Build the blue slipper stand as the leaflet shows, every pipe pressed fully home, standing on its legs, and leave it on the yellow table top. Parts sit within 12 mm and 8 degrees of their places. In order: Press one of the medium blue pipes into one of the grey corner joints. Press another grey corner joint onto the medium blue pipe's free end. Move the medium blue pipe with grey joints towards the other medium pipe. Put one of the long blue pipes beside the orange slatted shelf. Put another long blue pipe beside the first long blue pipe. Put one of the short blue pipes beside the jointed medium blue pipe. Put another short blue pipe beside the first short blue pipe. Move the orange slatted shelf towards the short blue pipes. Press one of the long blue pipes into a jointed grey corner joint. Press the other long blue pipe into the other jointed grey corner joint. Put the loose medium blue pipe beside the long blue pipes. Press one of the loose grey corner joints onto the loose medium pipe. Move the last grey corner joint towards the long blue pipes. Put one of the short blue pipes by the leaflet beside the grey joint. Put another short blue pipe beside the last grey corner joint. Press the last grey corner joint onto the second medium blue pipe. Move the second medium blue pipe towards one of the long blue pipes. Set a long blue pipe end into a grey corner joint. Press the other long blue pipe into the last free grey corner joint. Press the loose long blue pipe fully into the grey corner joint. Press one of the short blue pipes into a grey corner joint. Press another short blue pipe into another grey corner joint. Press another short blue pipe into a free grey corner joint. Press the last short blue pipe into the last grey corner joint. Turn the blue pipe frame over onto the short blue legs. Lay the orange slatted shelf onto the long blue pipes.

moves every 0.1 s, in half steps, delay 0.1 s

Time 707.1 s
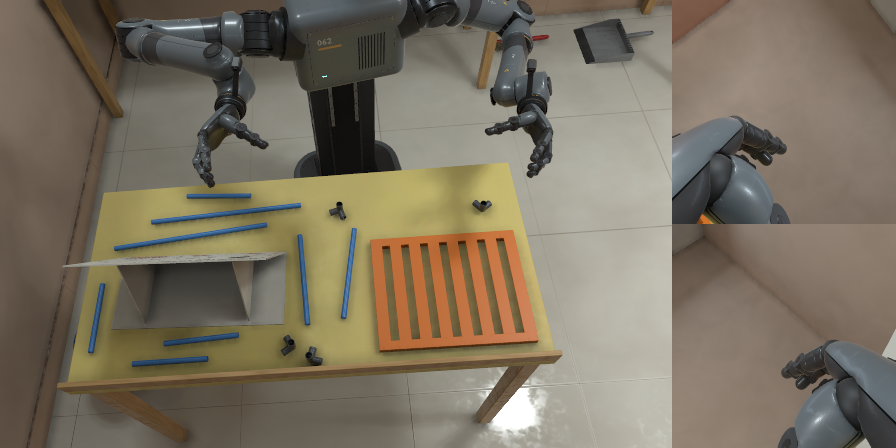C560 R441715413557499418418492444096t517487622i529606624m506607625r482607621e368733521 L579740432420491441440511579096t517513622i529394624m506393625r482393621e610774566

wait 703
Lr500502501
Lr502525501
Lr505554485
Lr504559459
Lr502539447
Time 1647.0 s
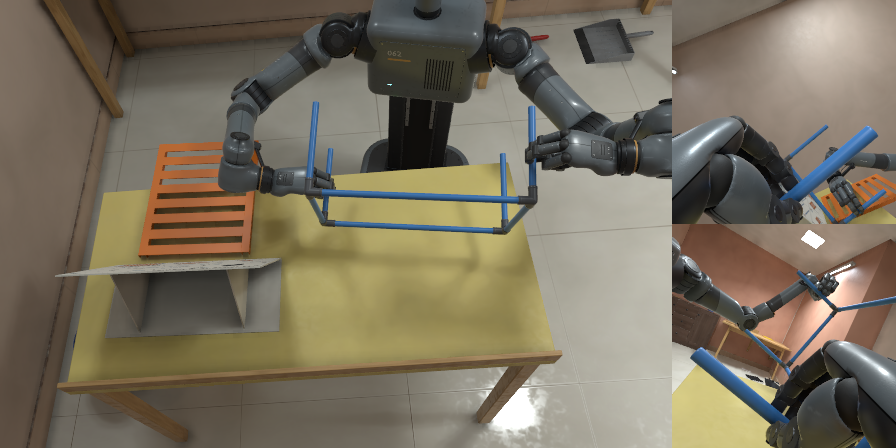C560 R478784438560580506579442478007t517535623i525558625m506558625r486543556e428789521 L583718412433571522573568502006t518466623i524442624m506443624r486457556e636767456

R492498466462506506500e501504499 L503492532464506508500
R492498466462506506500e504506498 L505498531465506506500
R492498466462506506500 L506504532464506508500
R494498468464506508500 L507510531464506508500
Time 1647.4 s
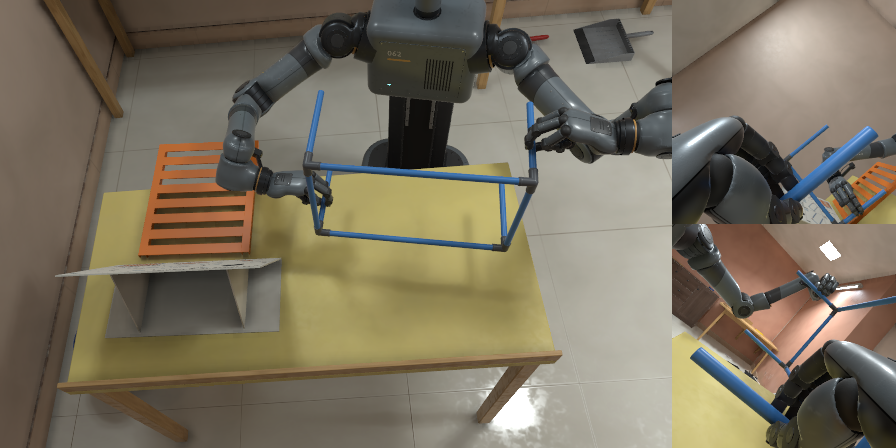C560 R477784430556580481581442492007t517535623i525558625m506558625r486543556e429790520 L584717418430571505569569479006t518466623i524442624m506443624r486457556e636772458

R494498468462506509500 L509516529464506508500
R494498468462506509500 L510520531464506508500
R493498469464506508500 L512528529464506508500
R491498471464506508500 L511532526464506508500
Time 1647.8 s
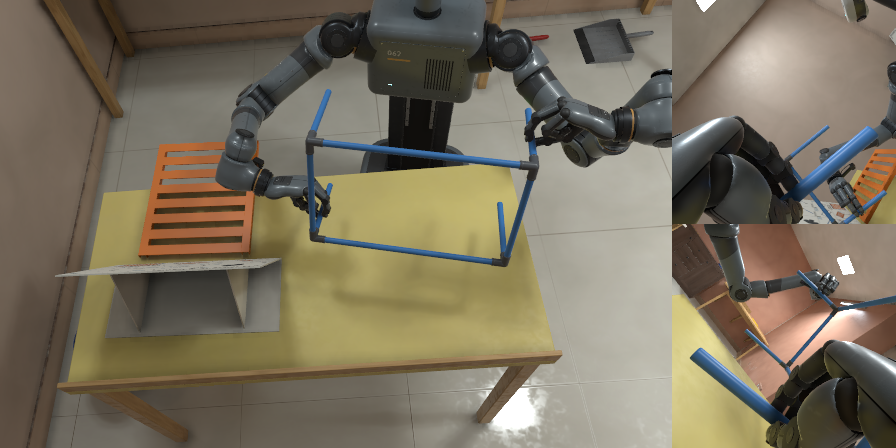C560 R475783422550575457584446504007t517535623i525558625m506558625r486543556e431793519 L586722424426566489564564458006t518466623i524442624m506443624r486457556e636780461

R493498472462508509500 L513538525464506508500
R494498473462508509500 L513544525465506509500
R493496475462506509500 L513550522464506511500
R493496478464506511500e506514505 L515554519464506511500t503473489i499517493e501554535
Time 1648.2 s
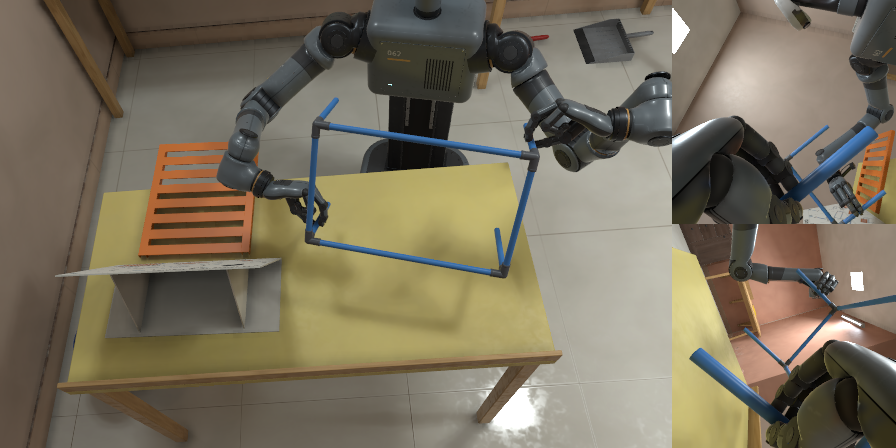C560 R473782415544563436588454515007t517535623i525558625m506558625r486543556e433797520 L588731428421556475558554439006t518466623i524442624m506443624r486457556e634792465

R495498479464506511500e506514508 L515560516464506511500e511550548
R496500480464506511500 L515564513464506511500e514550553
R495500482464506511500 L515568510464504511500e507550555
R495502485464508511500 L515574508465506509500e505548558
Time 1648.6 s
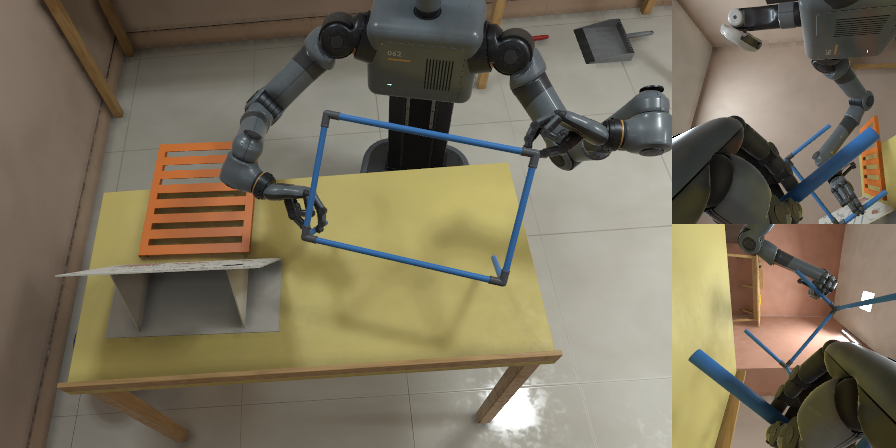C560 R472782410537546419592467523007t517535623i525558625m506558625r486543556e435801521 L591744431416540464551540424007t517466623i524443624m506443624r486457556e636803477

R495502488465508512500 L514578505464506511500e501546559
R497504489464506513500 L511582502465506512500e499542561
R497506492464506513500 L513588498465506512500e510534567
R497508495465506512500 L512592495464506511500e511526566
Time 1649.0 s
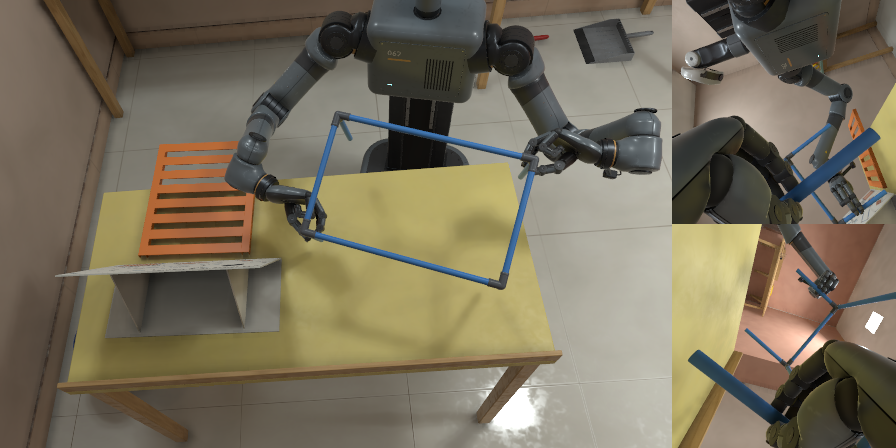C560 R471782407530525408595482526007t517535623i525558625m506558625r486543556e439806524 L594762431411522459545522414007t517466623i524443624m506443624r486457556e637812491

R499510499465506512500 L509594492465504512500e515518561
R499512499468506512500 L506592490468504512500e517510556
R500516500472506510500 L506584490472504510500e512506540
R499520501479504508500 L505574491478502507500e510502531
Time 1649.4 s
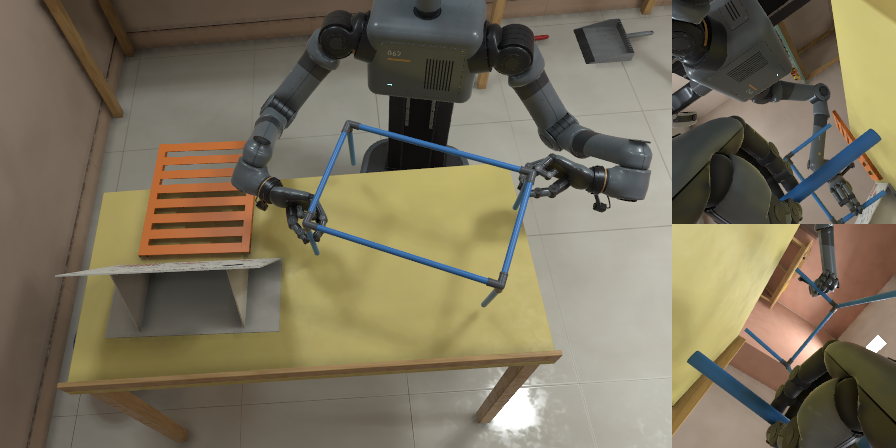C560 R471784407525505403597497525007t517535623i525558624m506558625r486543556e444812528 L595781429409504459541505409007t517466623i524443624m506443624r486457556e639815502

R500532503488502505500 L503562494486502504500e505502521
R501540501 L501550499
R501538499 L501538501
R500530500 L501528501
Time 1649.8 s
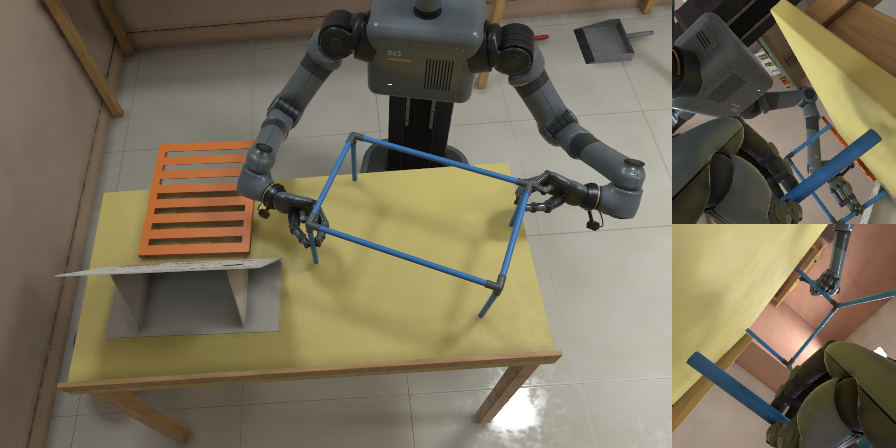C560 R471791407524500403597500524007t517535623i525558624m506558625r486543556e447815530 L596792428408500460540500408007t517466623i524443624m506443624r486457556e639817506

R501516501 L500516500
R500506500
hold
hold
hold
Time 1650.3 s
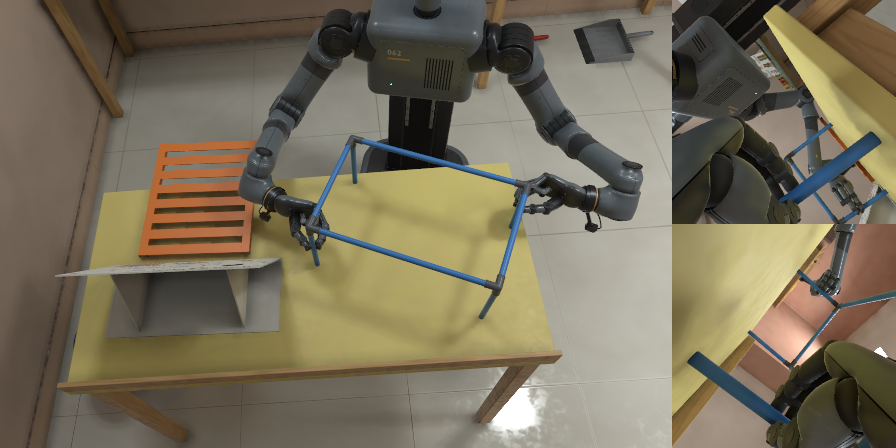C560 R471793407524500403597500524007t517535623i525558625m506558625r486543556e448816531 L596793429408499460540500408007t515466623i524443624m506443624r486457556e638817506

R500504497 L501506499
R500506497t503523491i499488496m500488494 L501504499t505478492i499512495m500509495
Rt501508498i500496499m500496498 Lt502492498i500504499m500503499
Rt500499500i500501500m500501500 L500504497t500501500i500499500m500499500
Rt501499500i500501500m500501500 Lt500501500i500499500m500499500
Rt501499500i500502500m500502500 Lt500501500i500498500m500498500
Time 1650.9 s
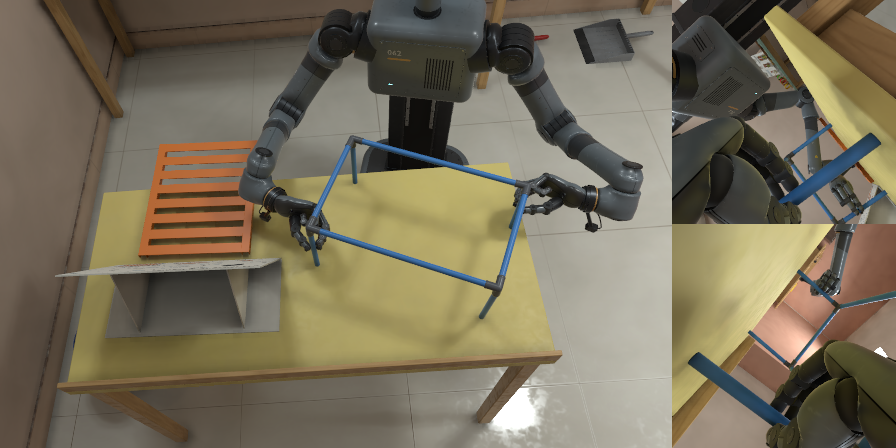C560 R471794407524500403597500524011t516533624i525560625m506560625r486543556e448816531 L596793428408500460540500408010t515468623i525442625m506442625r486457556e638817506

Rt501498500i500502500m500502500 Lt500502500i500498500m500498500
Rt500495500i501505500m500506500r500499502 L500498500t501505500i501494500m500493500r500501502
Rt500490500i501510500m500510500r500499505 Lt501510500i501489500m500489500r500501505
Rt500488500i501512500m500512500r500497506 Lt501511500i501486500m500486500r500501505
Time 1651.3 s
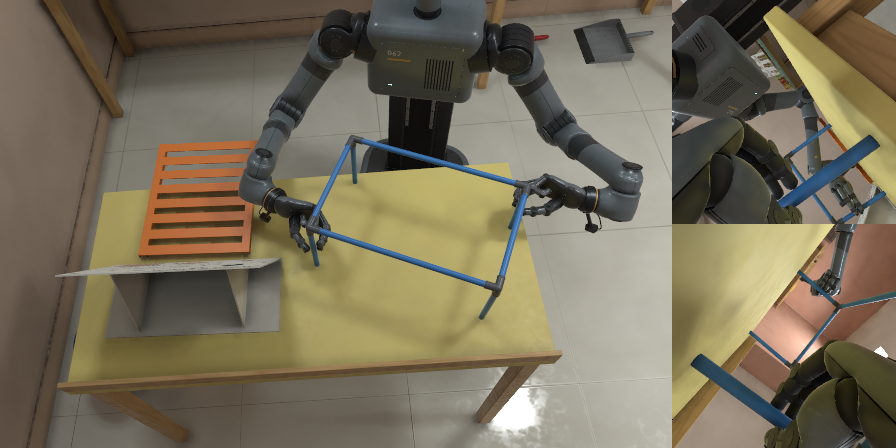C560 R471794407524500403597500524022t517528624i525566625m506566625r487542558e448816531 L596793428408500460540500408021t515473623i525436625m506435625r487458558e638817506

Rr500498506 Lt501508500r500501505
Rr500499505 Lm500495500r500501505
Rr500500504 Lr500501504
Lr500501503
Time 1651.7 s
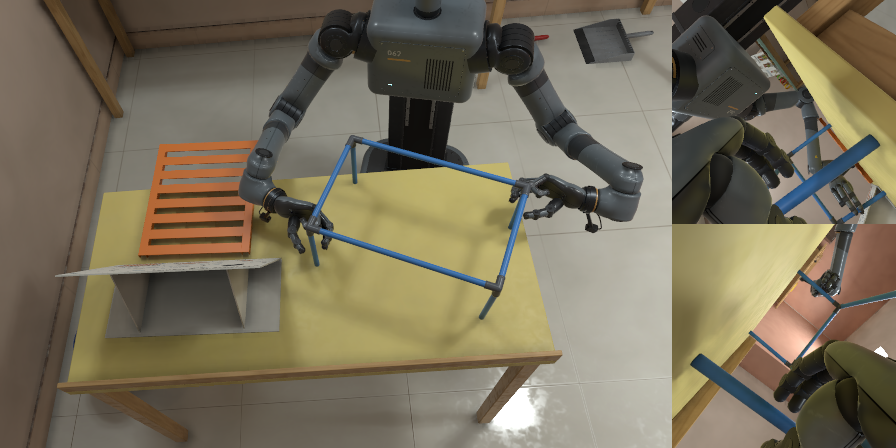C560 R471794407524500403597500524039t517519624i526574625m506575625r487540565e448816531 L596793428408500460540500408039t516481623i526426625m506425625r487459565e638817506

Rm500500499
L501500501r500500501
R499498504 L506498503
R498496511 L510496504
R494492522 L517492508
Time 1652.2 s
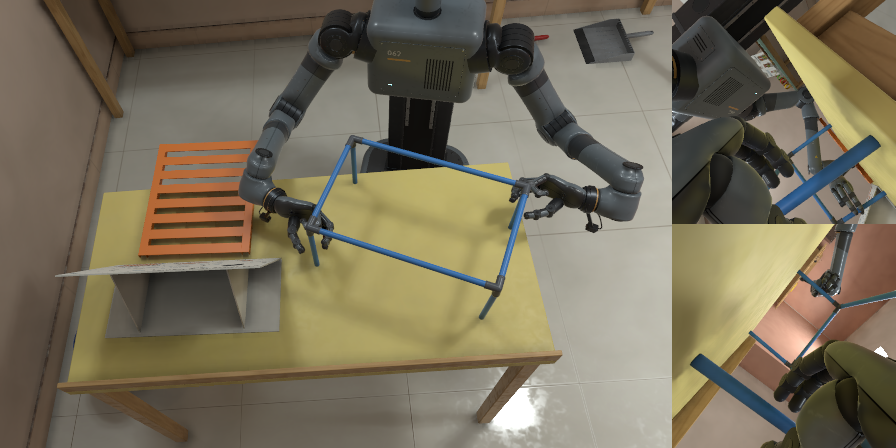C560 R471793407524500403597500524039t517519624i526574625m506575624r487540566e448816532 L596793429408500460540500408039t516481623i526425625m506425625r487460566e639817506

R490486532 L525488511
R482478538 L528486514
R471474541 L528486514
R456466544 L529488513
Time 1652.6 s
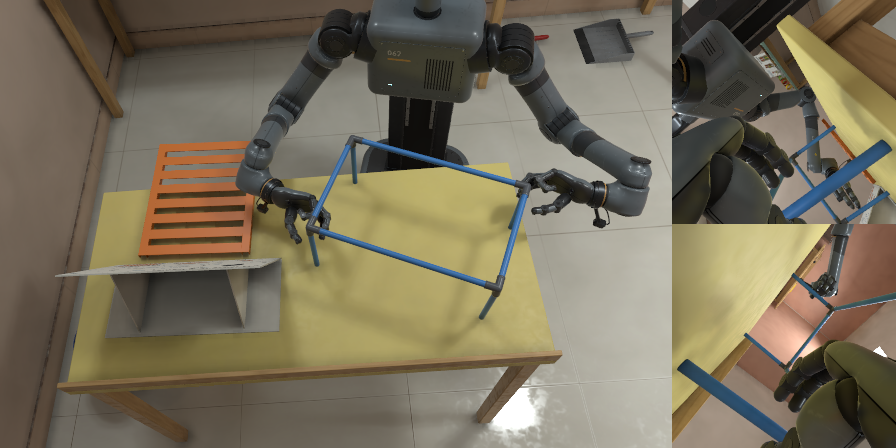C560 R468790414524500403597500524039t517519624i526574625m506575624r487540566e446816538 L602790431408500460540500408039t516481623i526425625m506425625r487460567e641816508

R449464543 L528488511
R459470533 L519490509
R473480521 L512494505
R486490509
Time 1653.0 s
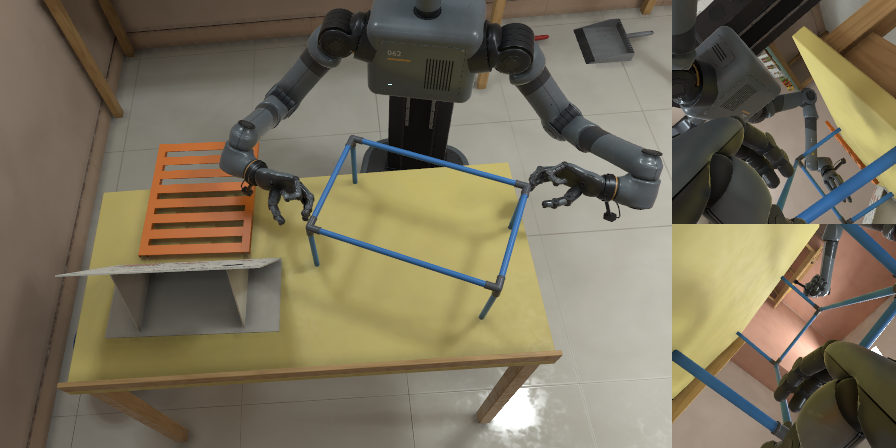C560 R459783422524500403597500524039t517519624i526574625m506575624r487540566e444814541 L607788433408500460540500408039t516481623i526425625m506425625r487460567e643814509

L503500500
hold
hold
R500498500
R500492500e495488503 L500494500e504490504
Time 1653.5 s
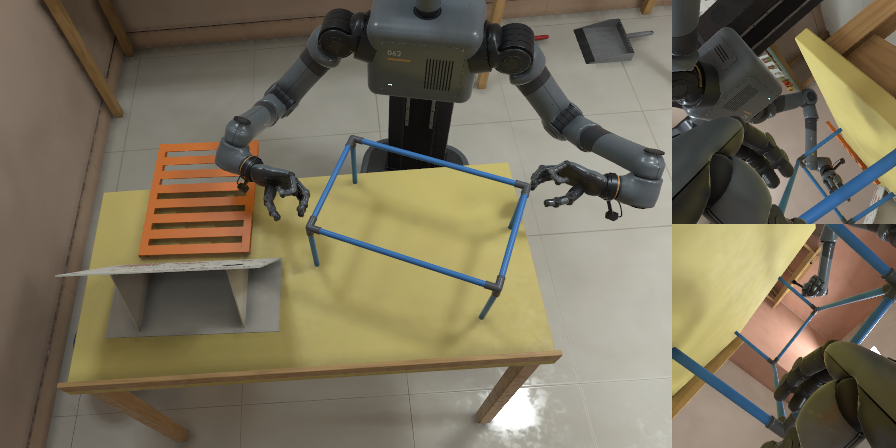C560 R458783423524500403597500524039t517519624i526574625m506575624r487540566e444814541 L607788433408500460540500408039t516481623i526425625m506425625r487460567e643814509

R500480500e495478503 L500482500e504478504
R500470500e499466501 L500468500e501468501
R500458500e499460499 L500456500e500460500
R500448500e497454497 L500446500e501456499
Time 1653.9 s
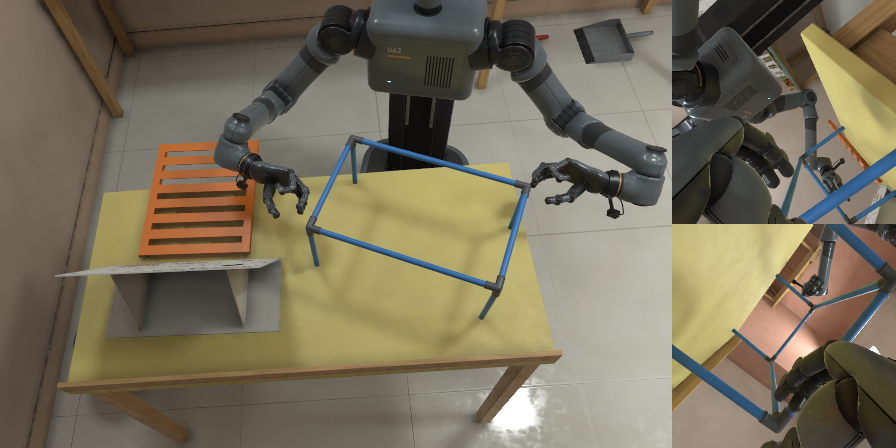C560 R458777423524500403597500524039t517519624i526574625m506575624r487540566e443807542 L607783433408500460540500408039t516481623i526425625m506425625r487460567e643808509

R501448501e497456497 L500450500e501456499
R500454500e500458500 L499456501e500458500
R500460500e500458500 L499460501e499460501
R500460500e500458500 L500458500e499458501
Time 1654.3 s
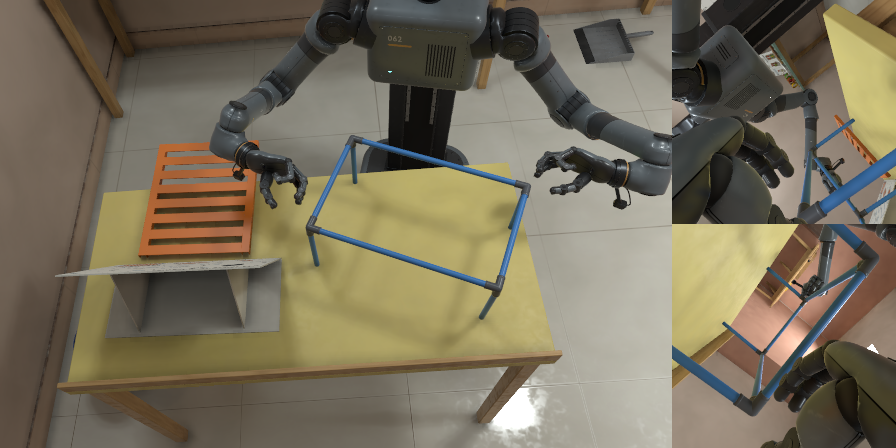C560 R458767423524500403597500524039t517519624i526574625m506575624r487540566e442798541 L607772433408500460540500408039t516481623i526425625m506425625r487460567e644799509

R499456501e500458500 L500456500e500458500
R499456501e500458500 L500456500e500458500
R500460500e500458500 L500460500e500458500
R500460500e500458500 L500460500e499458501
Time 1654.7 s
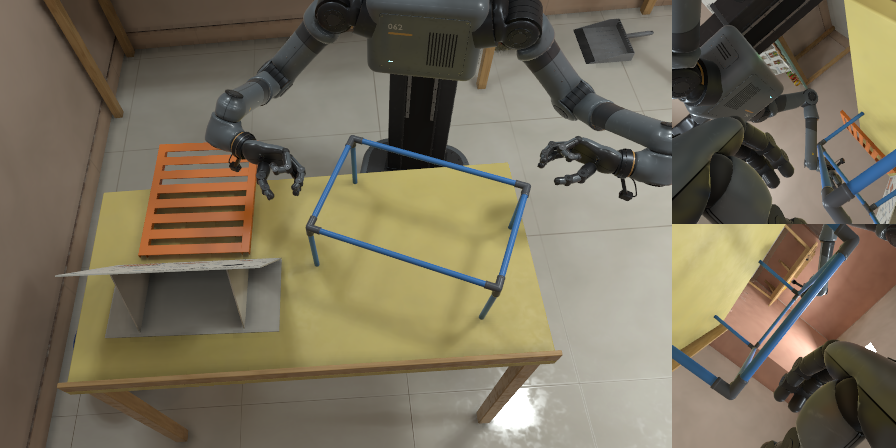C560 R458757423524500403597500524039t517519624i526574625m506575624r487540566e442788541 L607763433408500460540500408039t516481623i526425625m506425625r487460567e644789509

R500458500e500458500 L500458500e499458501
R500456500e500458500 L500456500e500458500
R500460500e500460500 L500460500e500458503
R500470500e503462503 L500470500e499462504
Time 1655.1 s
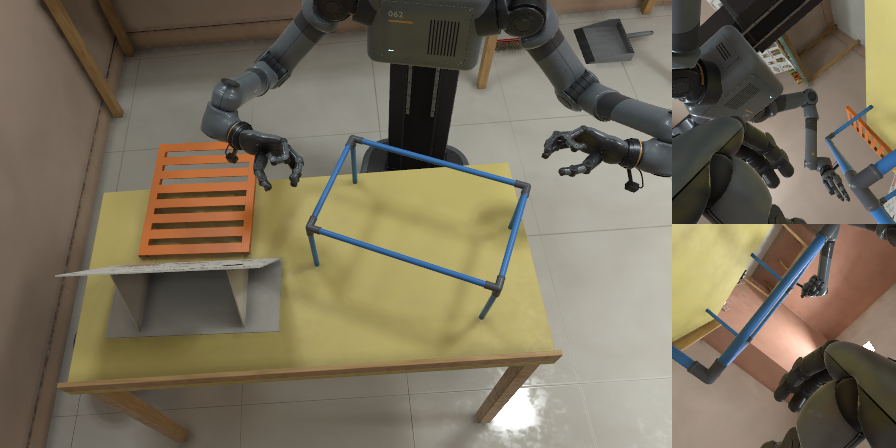C560 R458748423524500403597500524039t517519624i526574625m506575624r487540566e442779541 L607754433408500460540500408039t516481623i526425625m506425625r487460567e644780509

R500482500e504472504 L500482500e496472504
hold
L500498500
hold
